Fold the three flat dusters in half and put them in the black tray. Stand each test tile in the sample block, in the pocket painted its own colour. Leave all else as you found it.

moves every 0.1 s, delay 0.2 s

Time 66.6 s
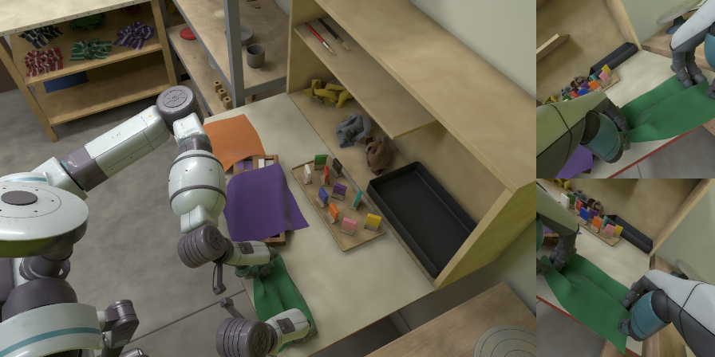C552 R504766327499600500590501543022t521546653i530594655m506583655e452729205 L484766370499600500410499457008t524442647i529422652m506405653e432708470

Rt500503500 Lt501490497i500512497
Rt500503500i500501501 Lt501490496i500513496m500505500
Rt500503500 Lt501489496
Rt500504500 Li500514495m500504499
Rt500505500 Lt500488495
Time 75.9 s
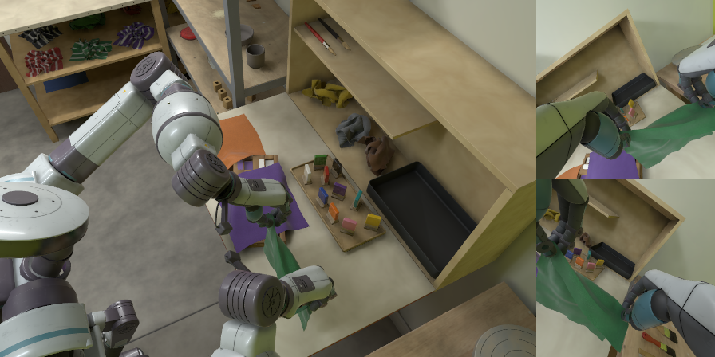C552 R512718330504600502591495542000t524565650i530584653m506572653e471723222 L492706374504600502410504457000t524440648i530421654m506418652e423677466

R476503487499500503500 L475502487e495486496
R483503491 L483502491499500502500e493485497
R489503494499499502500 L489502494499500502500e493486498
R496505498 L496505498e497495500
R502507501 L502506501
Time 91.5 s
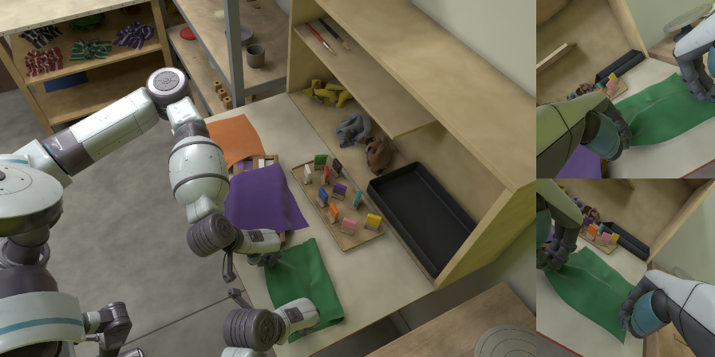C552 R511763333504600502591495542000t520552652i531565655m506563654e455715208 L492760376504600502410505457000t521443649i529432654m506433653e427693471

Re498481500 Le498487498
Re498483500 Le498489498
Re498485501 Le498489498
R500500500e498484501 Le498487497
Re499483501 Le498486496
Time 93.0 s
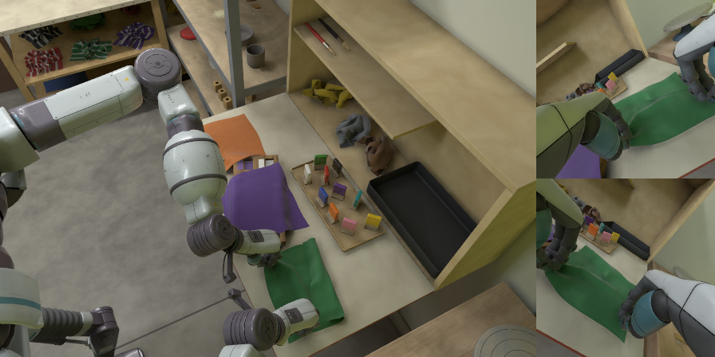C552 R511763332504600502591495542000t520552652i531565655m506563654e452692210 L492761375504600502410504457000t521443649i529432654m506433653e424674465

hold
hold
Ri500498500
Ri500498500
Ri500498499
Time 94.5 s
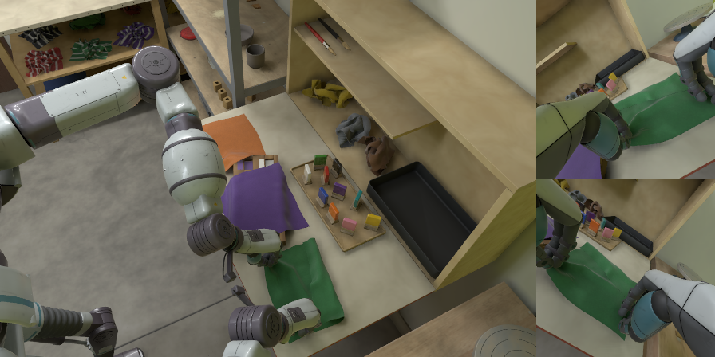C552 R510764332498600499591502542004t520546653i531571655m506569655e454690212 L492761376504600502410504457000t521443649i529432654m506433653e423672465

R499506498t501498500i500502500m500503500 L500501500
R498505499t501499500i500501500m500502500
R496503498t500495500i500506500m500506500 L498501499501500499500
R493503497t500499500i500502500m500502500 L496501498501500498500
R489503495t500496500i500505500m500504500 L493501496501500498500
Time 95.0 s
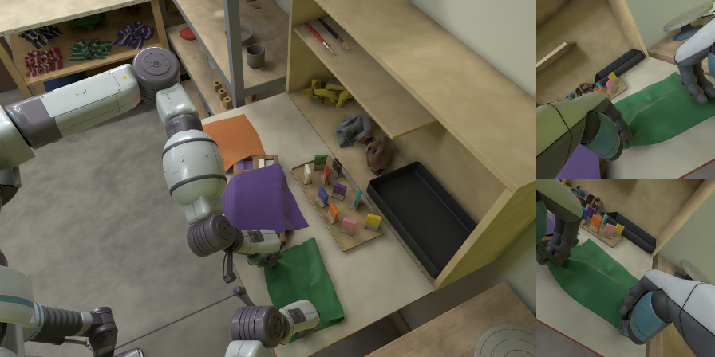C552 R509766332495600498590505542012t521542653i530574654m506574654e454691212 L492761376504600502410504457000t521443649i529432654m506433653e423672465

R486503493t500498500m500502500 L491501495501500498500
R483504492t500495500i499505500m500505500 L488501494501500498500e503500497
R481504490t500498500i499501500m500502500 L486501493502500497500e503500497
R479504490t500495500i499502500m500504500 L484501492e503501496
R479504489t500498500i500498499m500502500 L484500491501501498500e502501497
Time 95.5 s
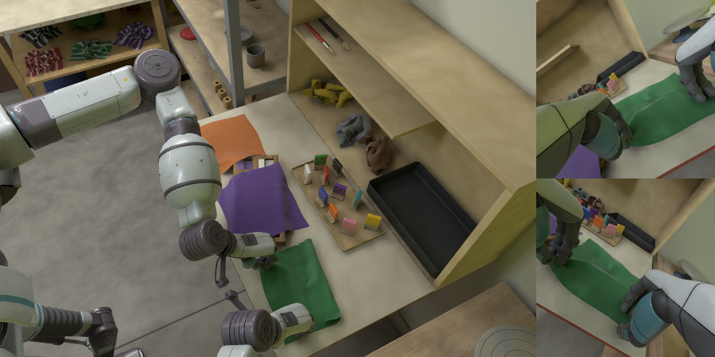C552 R504766330496600499591504542024t521537653i530584655m506579654e451689209 L488762374507600504410508457000t521443649i529432654m506433653e424673464

R480504490t500494500i500501499m500505500 L484501491501500498500e503502496
R481504491t500498500i501497499m500502500 L485501492502500498500e504503495
R482504492t500495500i501500499m500504500 L486501493501500498500e503502496
R484503492m500504500 L488501494501500498500
R490503495i500498499 L493500496
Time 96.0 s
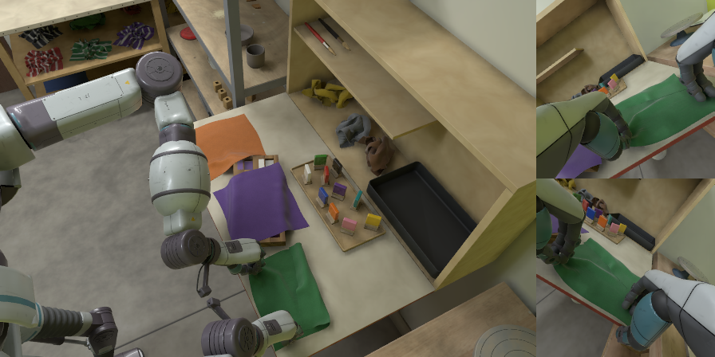C552 R495766325496600499591504542036t521531653i529590655m506585654e446686204 L480762370512599506410513458000t521443649i529432654m506433653e425674462

Ri500497500e497504498 L497500498
R499503499
Ri500499501e497510500
hold
Rm500499501e496512499
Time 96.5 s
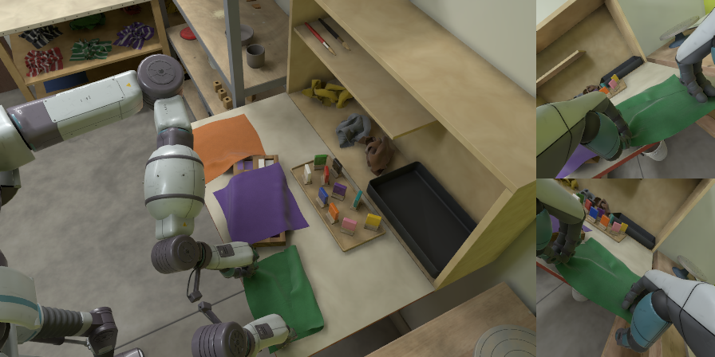C552 R491766323496600498591504542040t521528653i530588654m506589654e443686202 L477763369514599507411515458000t521443649i529432654m506433653e426675461

hold
R499504499i500499500e496513500
Rm501498500e497511501
Ri500499500e496513500
hold
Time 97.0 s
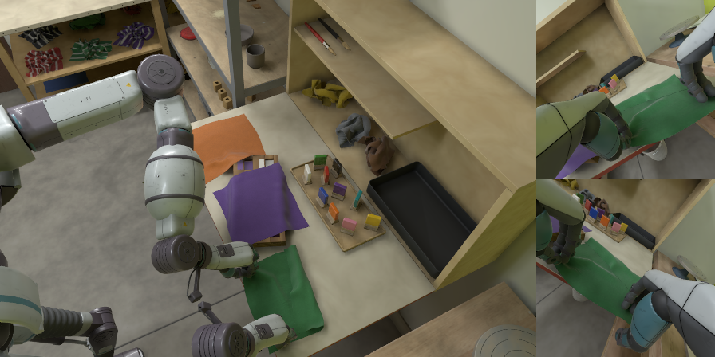C552 R491765323496600499590504542040t521528653i530588655m506589655e442690202 L477763369514599507411515458000t521443649i529432654m506433653e426675461

Ri499498500m500499500e496513500
Re495515501
Re494517501
Ri500498500e495515501
Re495516501
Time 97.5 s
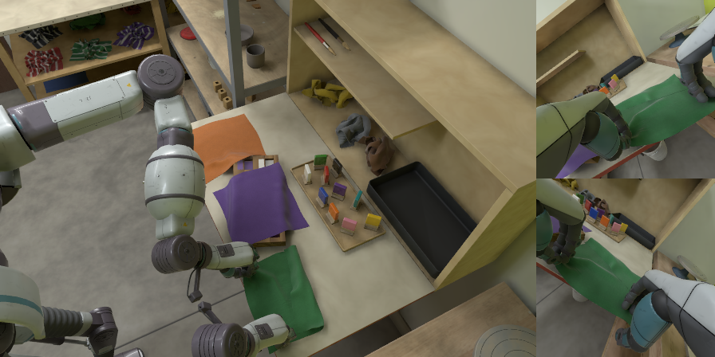C552 R491765324496600499590504542039t521528653i530588655m506587655e440696202 L477763369514599507411515458000t521443649i529432654m506433653e426675461

Rm499500500e494517501
Re494519502
Re493521503
Re492522503
Re491523504
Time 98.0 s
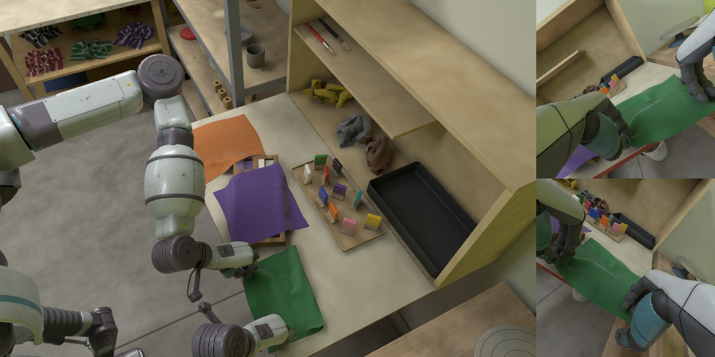C552 R491765323496600499590504542039t521528653i530588655m506587655e437703202 L477762369514599507411515458000t521443649i529432654m506433653e426675461

R499505499e491525505
Rm500501500e490527505
Re489529506
Ri500498499e488531508
Rm501501500e488533510
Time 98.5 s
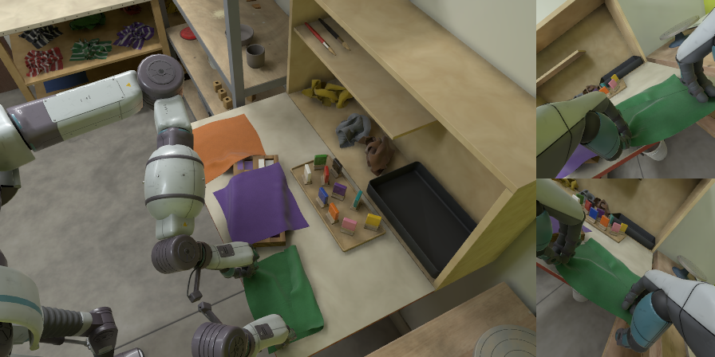C552 R491765324496600499590504542039t521528653i530588655m505587655e432713203 L477763369514599507411515458000t521443649i529432654m506433653e426675461

Ri501498499e487534511
Re486534513
R498504500e486534514
R498504500e485535516
Ri500498500e485536518
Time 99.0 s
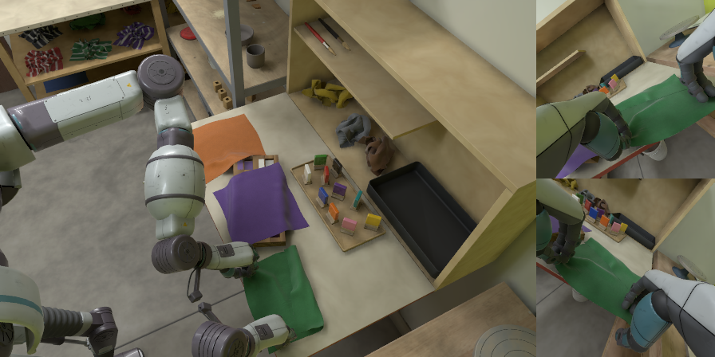C552 R492765323496600499591504542039t521528653i530588654m506588654e426728207 L477763369514599507411515458000t521443649i529432654m506433653e426675461

Ri500498501e485535520
Ri499498501e485535521
Rm499500501e485534523
R498505500e485534525
Re485532527
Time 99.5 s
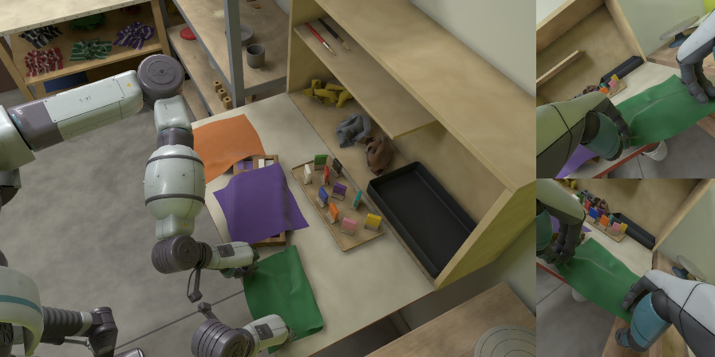C552 R491765323497600499591504542039t521528653i530587655m506588654e419745216 L477763369514599507411515458000t521443649i529432654m506433653e426675461

Re485531528
Re486530529
R500501500500500500500
R500500499i501500500m501500500
Ri501501500
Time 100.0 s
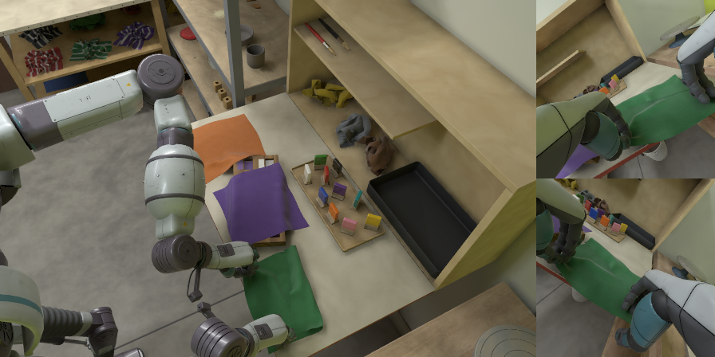C552 R492765323497600499591503542038t521528653i529586655m505588655e413756225 L477762369514599507411515458000t521443649i529432654m506433653e426675461

hold
hold
hold
Re502496497
Re507484486
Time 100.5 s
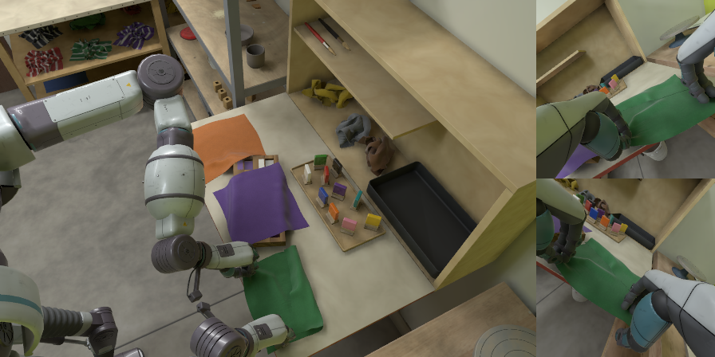C552 R491765323497600499591503542039t521528653i530587655m506588655e413756224 L477762369514599507411515458000t521443649i529432654m506433653e426675461

Ri499501500e513472477
Re516465473 L500500500
R500500500e516464475
Re516463477
Re516463479
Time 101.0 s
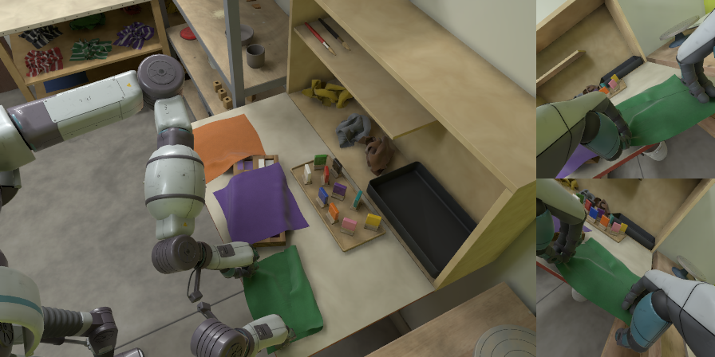C552 R491765323497600498591503542039t521528653i529587655m506588655e417747217 L477762369514599507411515458000t521443649i529432654m506433653e426675461

Re516463480
Re516463483
Ri501500500e515463485
Re514464487
Re513466489
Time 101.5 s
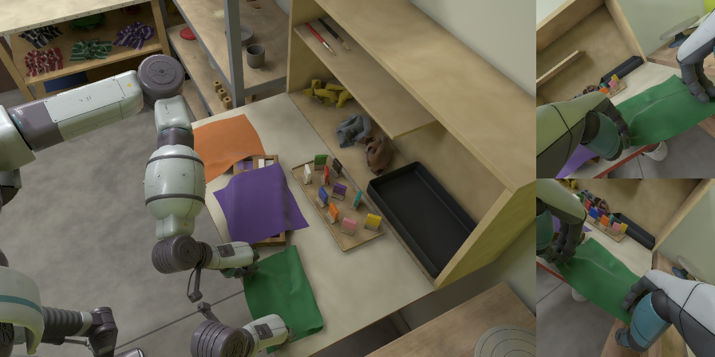C552 R491765323497600498591503542039t521528653i529588655m506588655e426729207 L477762369514599507411515458000t521443649i529432654m506433653e426675461

Re512469491
hold
hold
hold
hold
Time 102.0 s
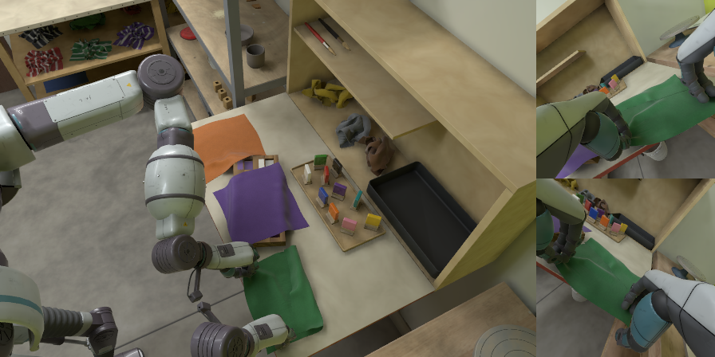C552 R491765323497600499591504542039t521528653i530588655m506588655e432714203 L477762369514599507411515458000t521443649i529432654m506433653e426675461

R501500499501495498500m500501500
R502500499502490497500t501499501i500501500
R502499498503488496500
R502500498503488496500t500499500
R502500499503487496500
R502500499503487497500
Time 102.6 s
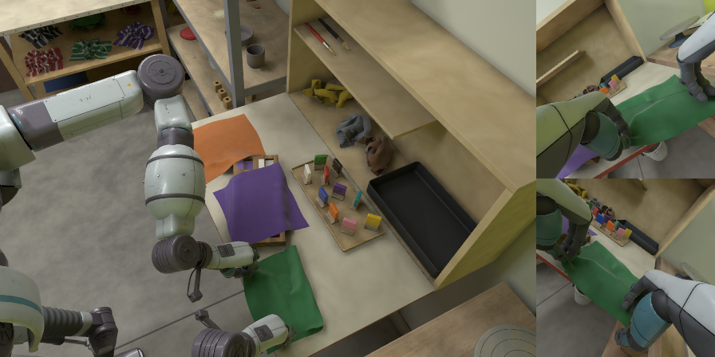C552 R492765323500600500586500552041t521527654i530588655m506589655e431708200 L477762369514599507411515458000t521443649i529432654m506433653e426675461

R502499499503488497500m500501500
R502500499503489497500
R501503499502492497500
R499505499502496498500
R498508500502499498500
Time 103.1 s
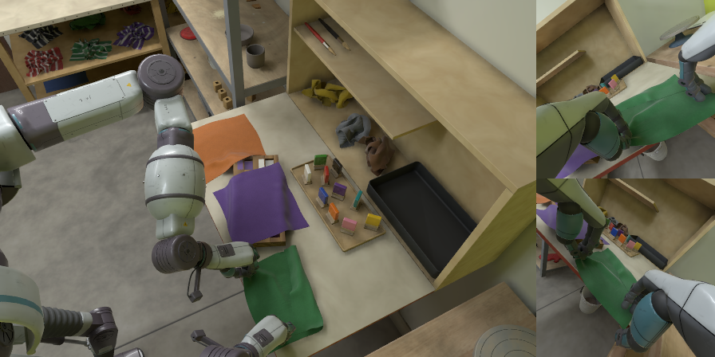C552 R493765323506600506572492569042t521527653i530589655m506589655e430696195 L477762369514599507411515458000t521443649i529432654m506433653e426675461

R499507499502501498500
R499507498504501497500
R498508497505500495500i499501500
R497508496506500494500
R495508496505500495500m499500500e493491495
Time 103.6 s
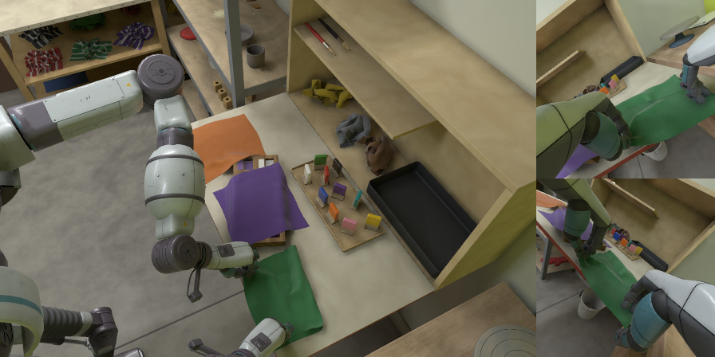C552 R493767323510599510570486570041t521527653i530588655m506589654e428693194 L477762369514599507411515458000t521443649i529432654m506433653e426675461

R495508496505500495500i500501500e489499494
R494508497505500495500e485507493
R494507498506500495500m500497500e475525493
R494507496505500496500e465539493
R496505495504501498500i500498499m501495500e470532495
